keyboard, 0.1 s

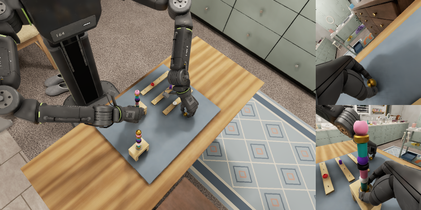R -31 803 440, 12 77 63, 98 1 -19, 9, tips 13 23 105, 13 53 106, 5 37 62, -9 34 55, -18 33 50. L 192 865 452, -1 100 0, -71 0 70, 8, tips 13 -24 105, 13 -53 106, 5 -37 62, -9 -34 55, -18 -32 50. Base. Camera 892, 6 87 50, 100 -7 0

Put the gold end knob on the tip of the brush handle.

R> x9 thumb 0 1 -1 middle 0 0 -2 ring 0 0 -2 little 1 0 -1 L> x8 thumb 1 -5 -1 index 1 4 -1
